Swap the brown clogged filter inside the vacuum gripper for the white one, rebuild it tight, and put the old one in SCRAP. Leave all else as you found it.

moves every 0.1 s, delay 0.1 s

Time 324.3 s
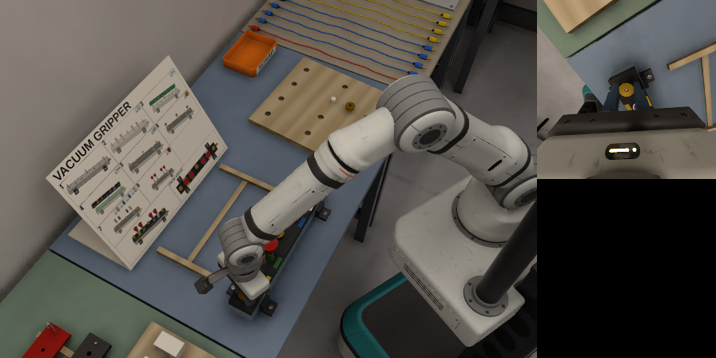C554 R484773375500600500422500563024e553657399

R501500499501445500500
R501500499500444500500
R502500499500444500500
R502500499500447500500
R502500499500451500500
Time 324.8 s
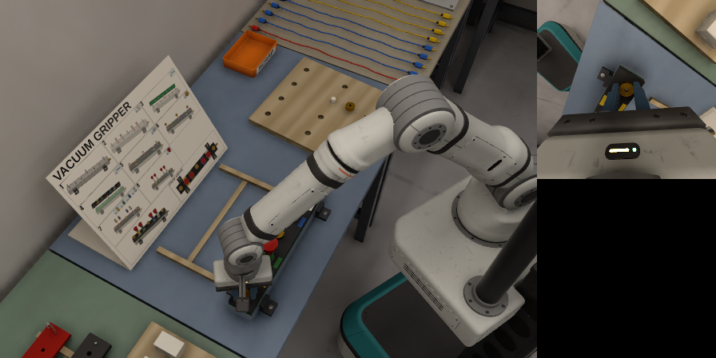C554 R484773375500600500405500468024e553657399

R502499499500455500500
R502499499500457500500
R503499499500457500500
R502499499501457499500
R502499499501457499500
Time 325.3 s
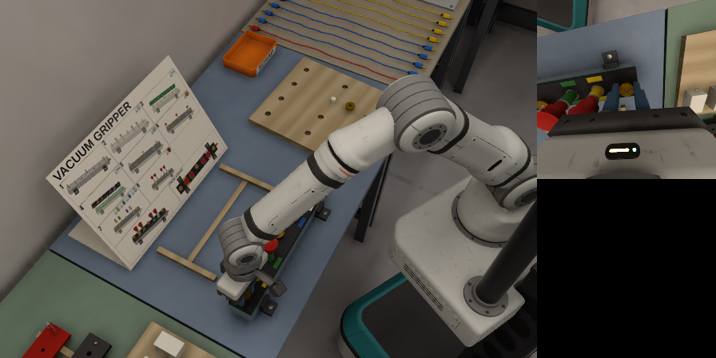C554 R484773375499600500458500409024e553657399

R502498500500457499500
R502498500499463500500
R502499500500479500500
hold
hold
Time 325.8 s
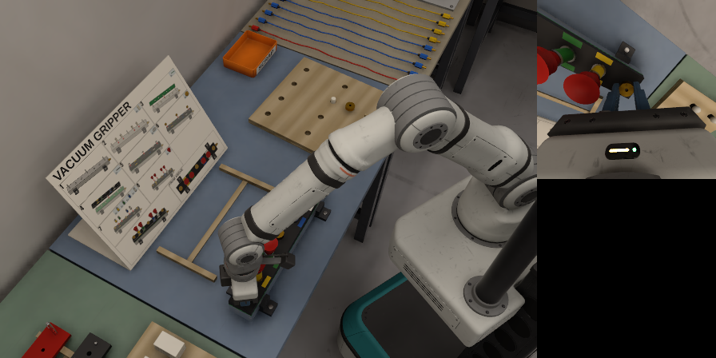C554 R484773375499600500514500401024e554657399

R502494500
R502487500500501499500
R502478500500506499500
R502471501500513499500
R501461503500525500500
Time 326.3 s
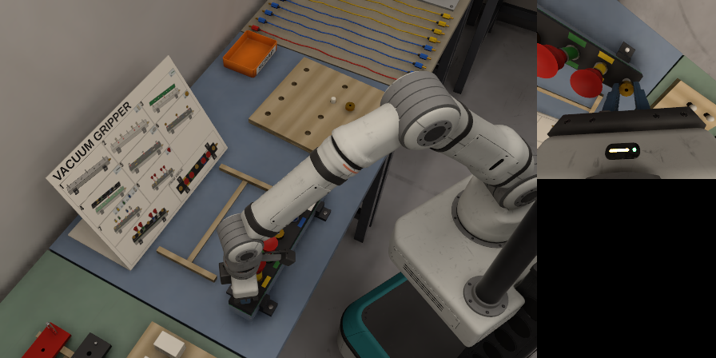C554 R485767375500600500509500400024e557653400

R503456509500536500500
R510463524500543500500
R516476538500545500500
R520489548500543500500
R521497551500540500500
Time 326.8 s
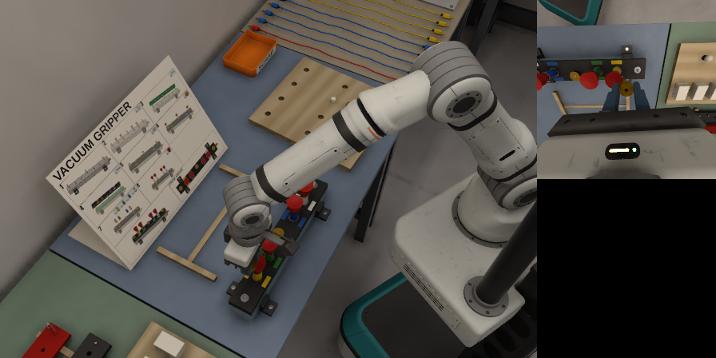C554 R490750387500600500443500418024e568643409

R522501551500538500500
R522501551501538499500
R522501551501538499500
R521501551501537500500
R521501551500537500500
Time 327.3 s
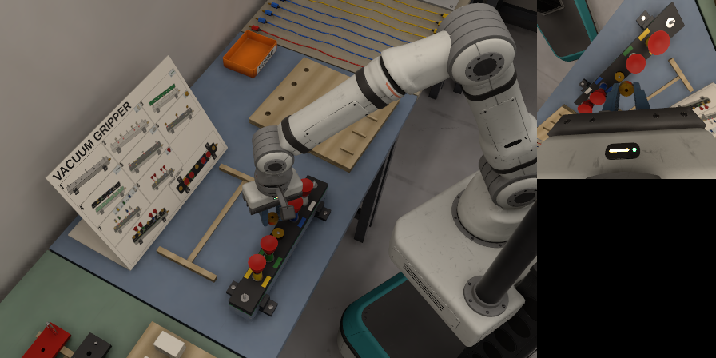C554 R501750414500600500403500474024e577637420

R521501551500538500500
R522501551501538499500
R522501552501538499500
R521504551501538500500
R521507551501538500500
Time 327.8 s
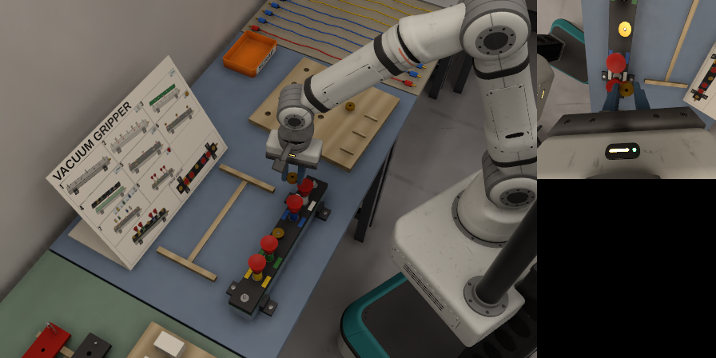C554 R512751441500600499409500542024e584634430

R521512549500538500500
R520516549500538500500
R520519548501538499500
R520520548501537499500
R520521547501537500500
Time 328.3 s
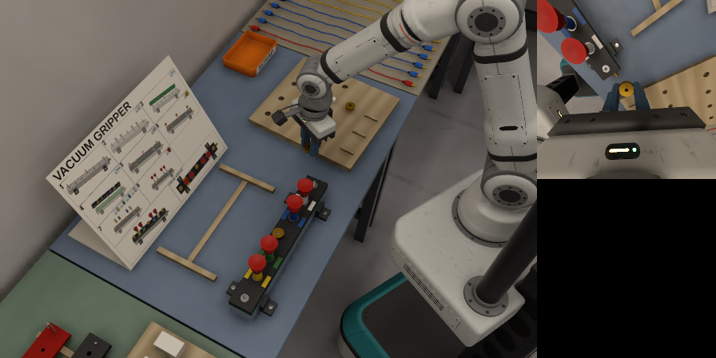C554 R523759466500600500458501591024e583636441

R520522547501538500500
R519524545501539500500
R517528542500540500500
R513534531500538500500
R508537519501534500500
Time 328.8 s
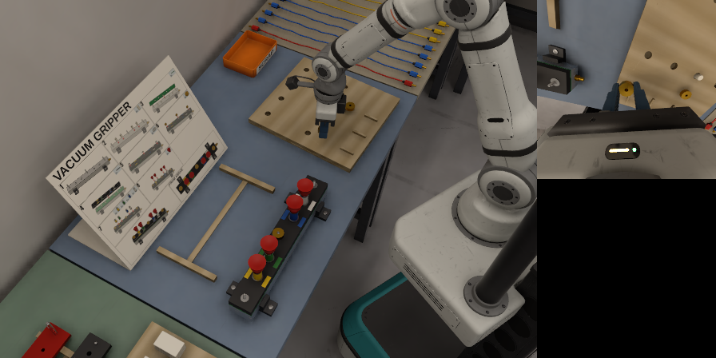C554 R533772490500600499527501596024e579643456

R503531509501524500500
R501521503500514500500
R500513500
R500509499
R500505499
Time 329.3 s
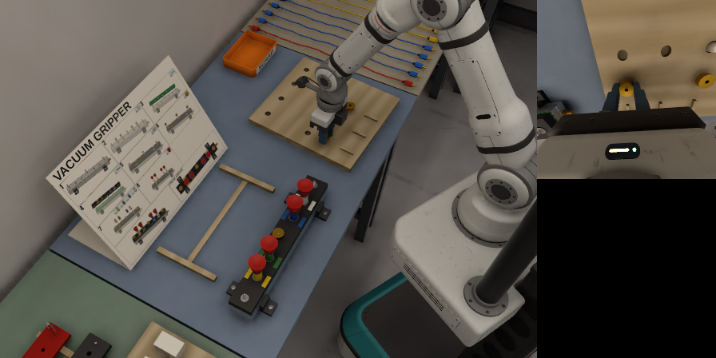C554 R534785493500600500555500583024e573648462

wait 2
R500500500
R499501500
R500503500
R500500500
hold
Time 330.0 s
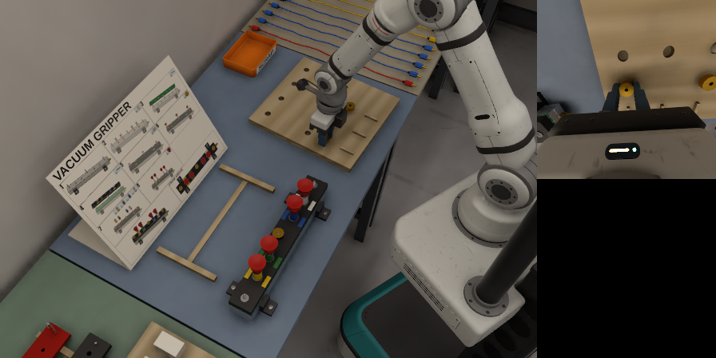C554 R534786493500600500555500584024e573649462

hold
hold
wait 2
R500500500500500500510
hold
hold
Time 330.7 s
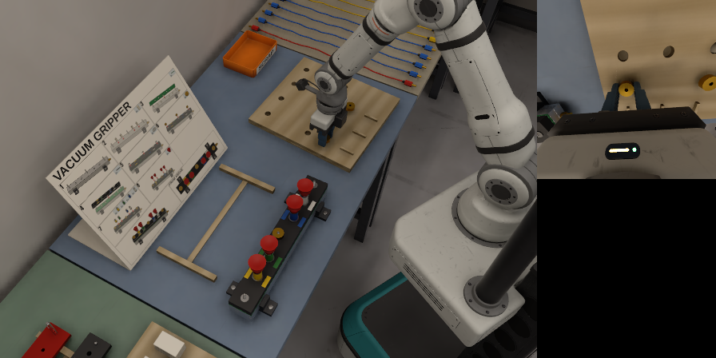C554 R534786493500600500555500584034e573649462

hold
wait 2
R500493500
R500486500500502500500
R499474497501510500500
R496465492501519500500
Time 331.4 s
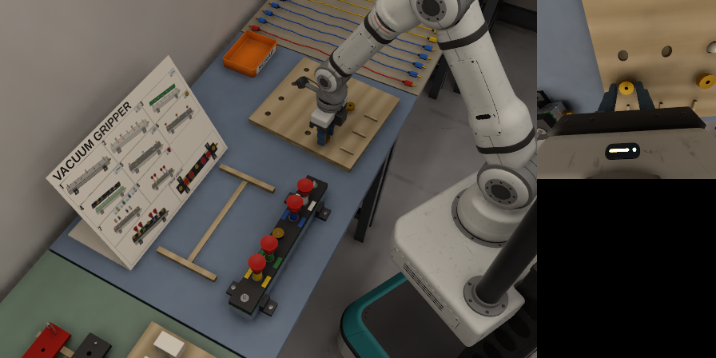C554 R534782493500600500557500582034e576646459

R492462480500525500500
R487465468499529500500
R483471459500530500500
R482477455500529500500
R482480454499528500500
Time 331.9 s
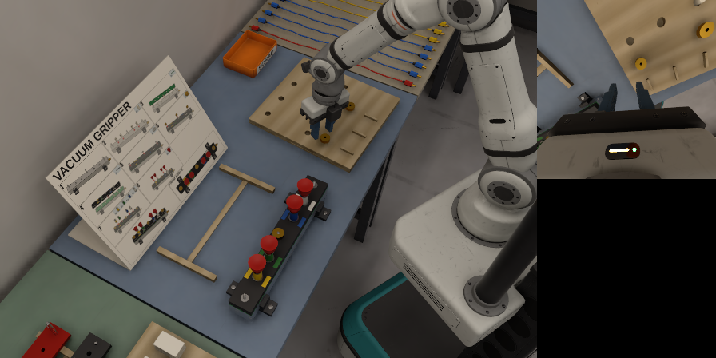C554 R528764478500600501589499546034e583637444

R481481454499528500500
R481481454500528500500
R481482453500528501500
R481486452499528501500
R480489452499528500500
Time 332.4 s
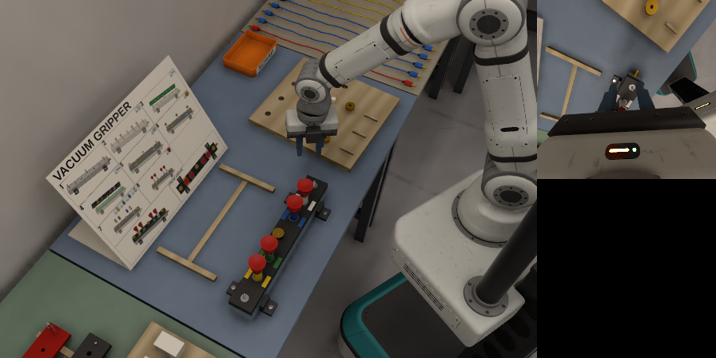C554 R518754454500600501600500497034e585634432

R479494451499528500500
R479498450499528500500
R480500450499528501500
R480501451500528501500
R481504454500527500500
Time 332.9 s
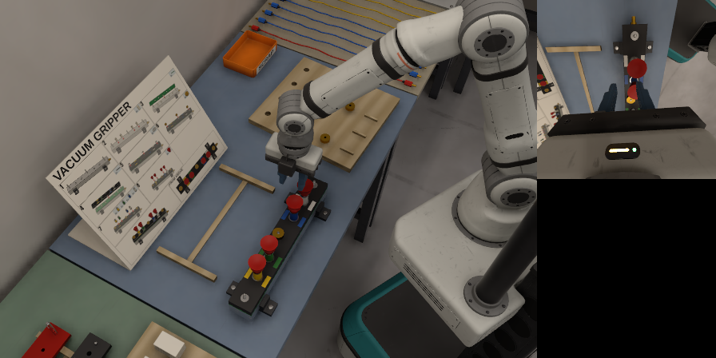C554 R508752428500600500586500449034e579636423

R484507460499526500500
R489510474499520501500
R494511488499513501500
R498508496499506500500
R500503499500502500500
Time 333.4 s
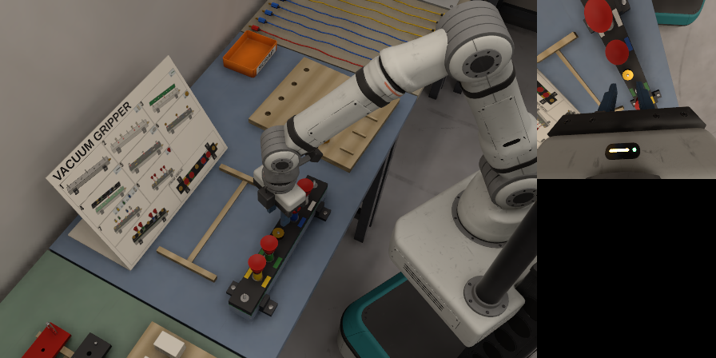C554 R502756413500600500562500422034e573639419

hold
hold
R501505500
R502512499
R502522499
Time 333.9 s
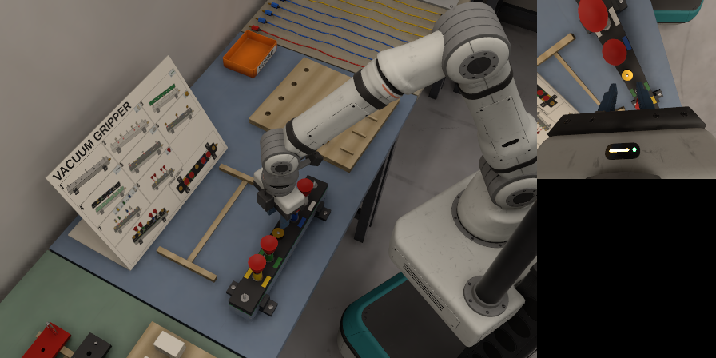C554 R502758413500600500562500421034e572639418

R501529499
R500530500
R500525500
R500519500
R500514500
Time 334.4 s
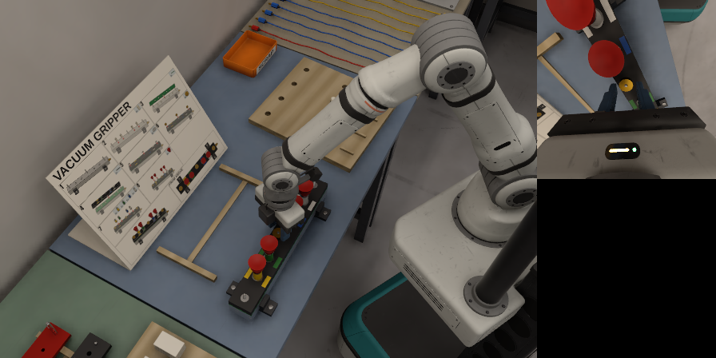C554 R502772413500600500562500421034e564645418

hold
R500502500
hold
R500500500500500500466
hold
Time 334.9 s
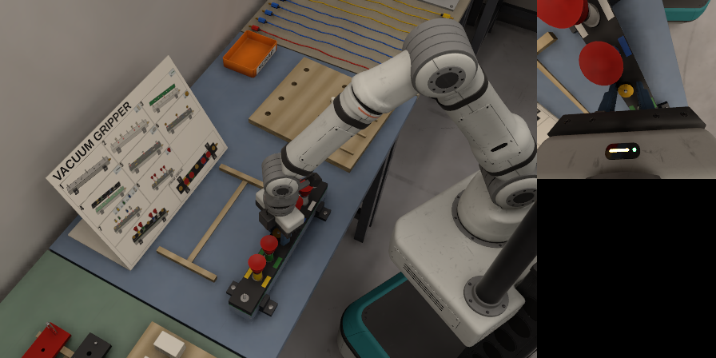C554 R502774413500600500562500421034e563646418

hold
hold
hold
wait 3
R501499499500478500500
R501499499500456500500
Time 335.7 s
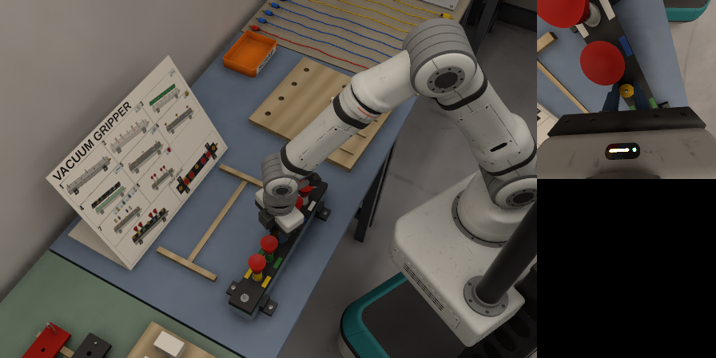C554 R502774413500600500564500423024e563646418

R501499499500446500500
R501499499500445500500
R501499499500445500500
R501499499500445500500
R501499499500445500500
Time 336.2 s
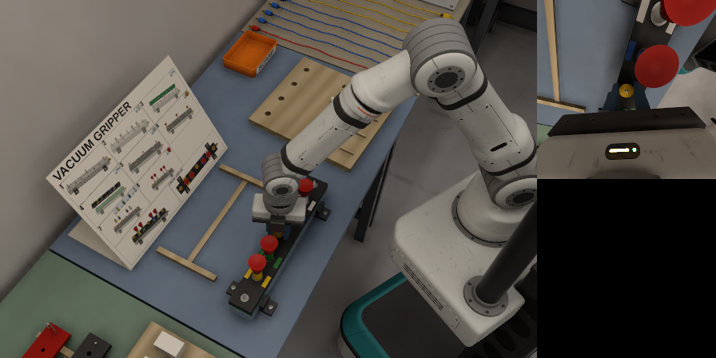C554 R502774413500600500600500508024e563645418

R501499499500445500500
R501499499500446500500
R501499499500446500500
R502499499500445500500
R502499499501445500500
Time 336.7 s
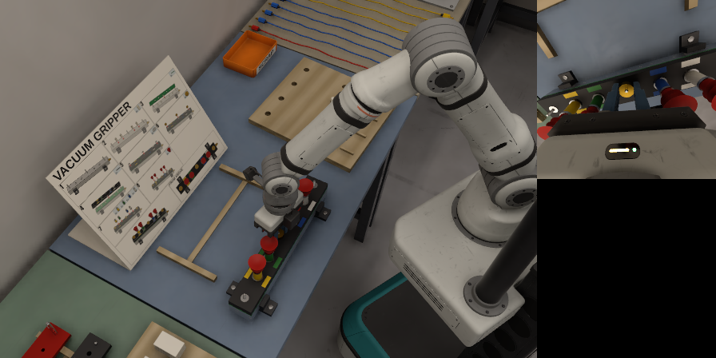C554 R502774413500600499548501587024e563646418

R502499500501445500500
R502499500500445500500
R502499500500445499500
R502499500501445499500
R502499500501445500500
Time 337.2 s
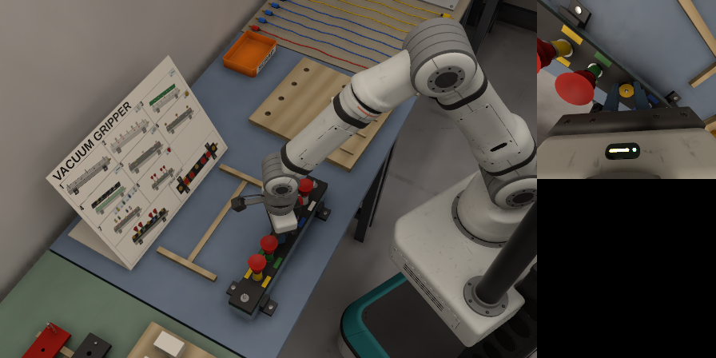C554 R502774413500600499454500589024e563645418

R502499500501446500500
R501499500501446500500
R501499500501445500500
R501499500501445500500
R501499500501445500500
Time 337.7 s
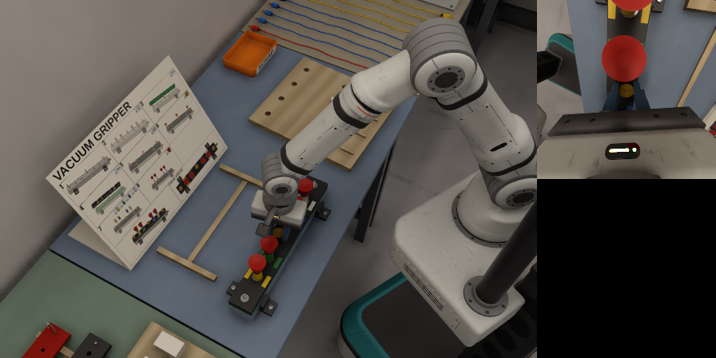C554 R502774413500600499401500510024e563646418

R501499500500445500500
R501499500500445500500
R501499500500446500500
R501499500500446500500
R501499500500446500500
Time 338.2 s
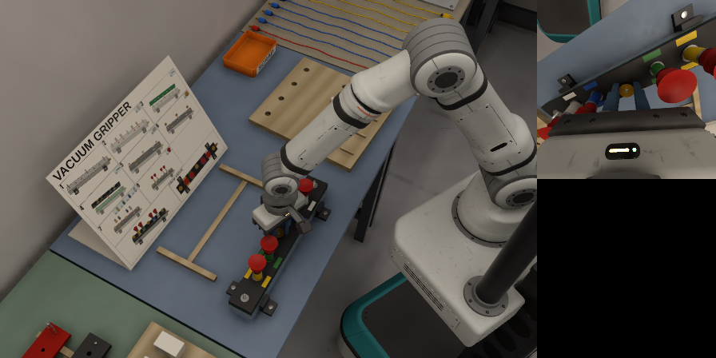C554 R502774413500600500437500423024e563646418

R501499500500449500500
R501499500500467500500
hold
hold
hold
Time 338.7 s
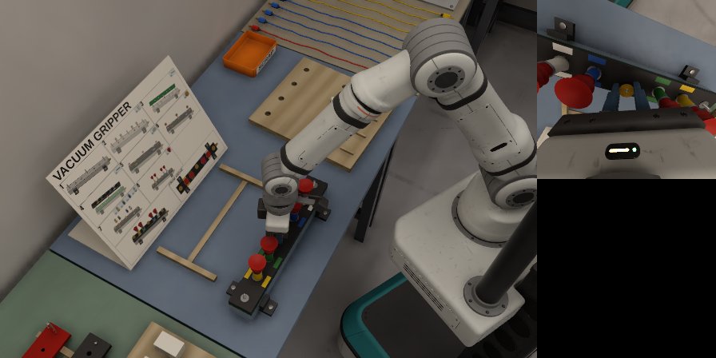C554 R502774413500600500490500400024e563646418

R501499500500500500510
R501499500500500500508
hold
hold
R499500500500513500500
R499500500500535500500
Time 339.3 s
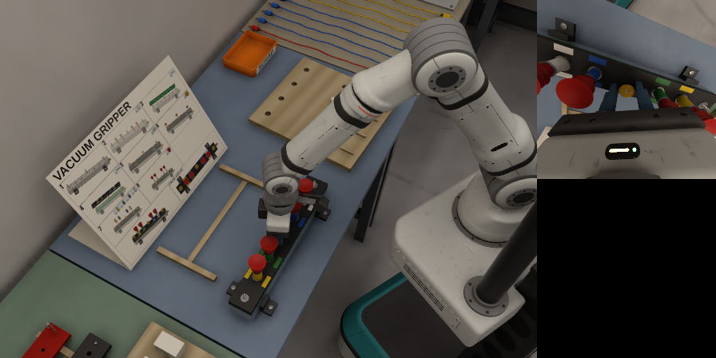C554 R503774413500600500489500401032e563645418

R500500500500552500500
R501500500500557500500
R500500500500557500500
R500500500500557500500
R500500500500558500500
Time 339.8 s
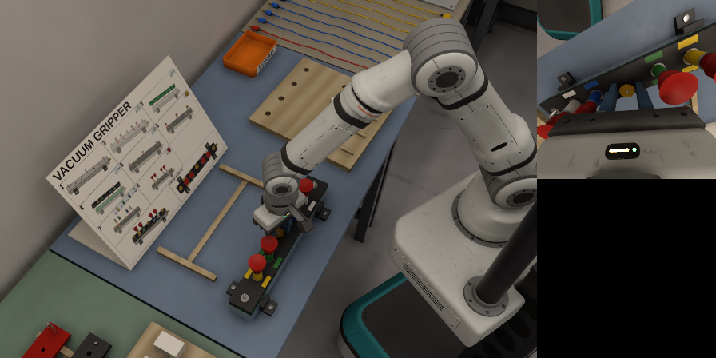C554 R502774413500600500413500450032e563645418

R500499500500558500500
R500499500500558500500
R500500500500557500500
R500500500500557500500
R500500500500558500500
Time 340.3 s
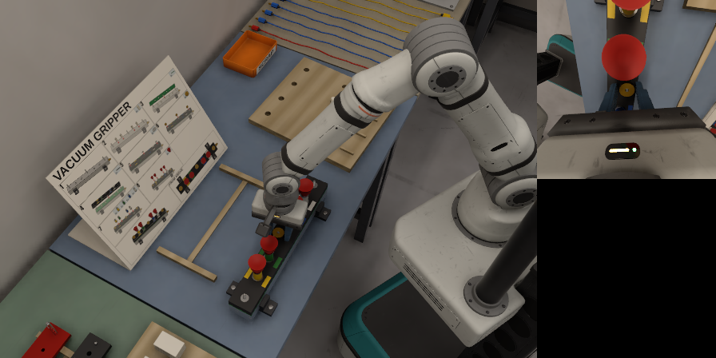C554 R502774413500600500413500550032e563645418

R500500500500558500500
R500500500500557500500
R500500500500557500500
R501499500499558500500
R501499500499558500500
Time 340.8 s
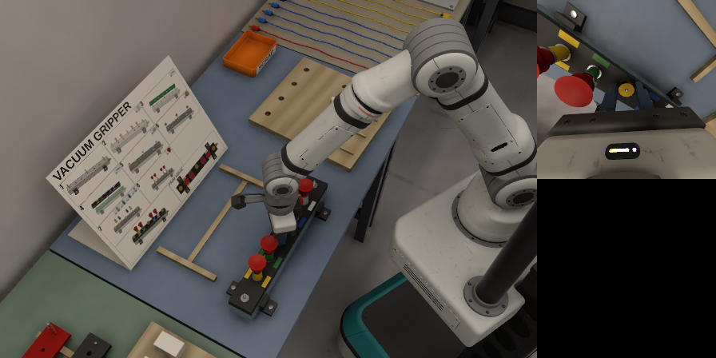C554 R502774413500600500500500600032e563645418

R500500500500558500500
R500500500500557500500
R500500500500557500500
R500499500500558500500
R500500500500558500500
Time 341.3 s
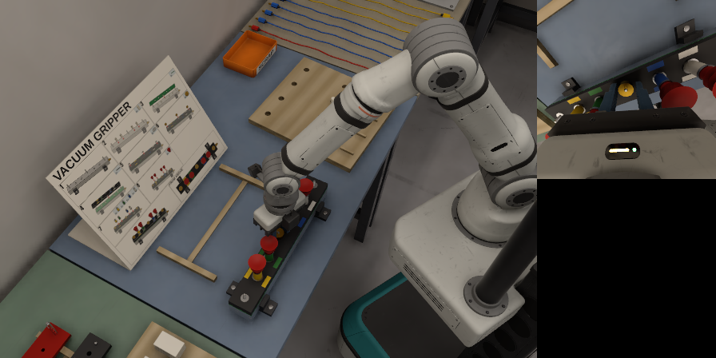C554 R503774413500600500587500550032e563645418

R500500500500557500500
R500500500499557500500
R500500500500558501500
R500500500500558500500
R500499499500545500500
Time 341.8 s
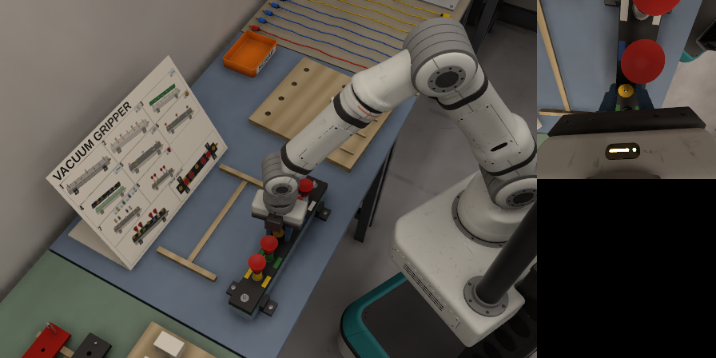C554 R503774413500600500586500450032e563645418

R500500500500523500500
R500500500
hold
R500499500500499500489
hold
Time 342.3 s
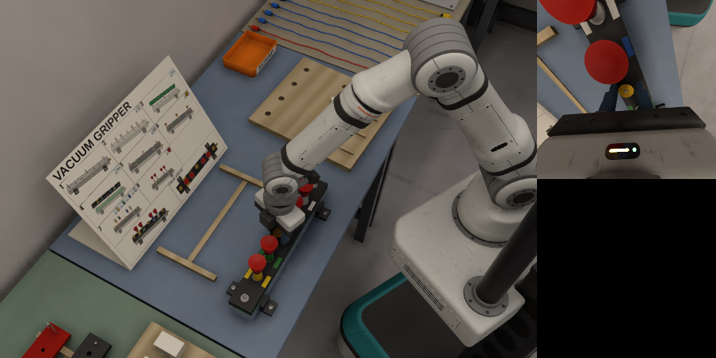C554 R502774413500600500567500426032e563645418

hold
R501500499500500500500
R501500500500488500500
R501500500500466500500
R501500500500449500500
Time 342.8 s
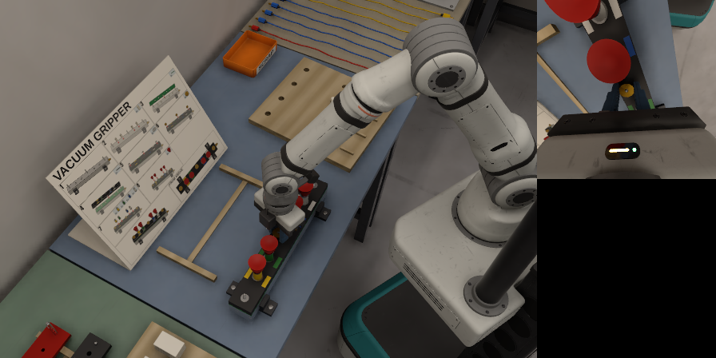C554 R502774413500600500576500435025e563645418

R501500499500442500500
R501500499500441500500
R501500499500442500500
R501500499500442500500
R501500499500442500500
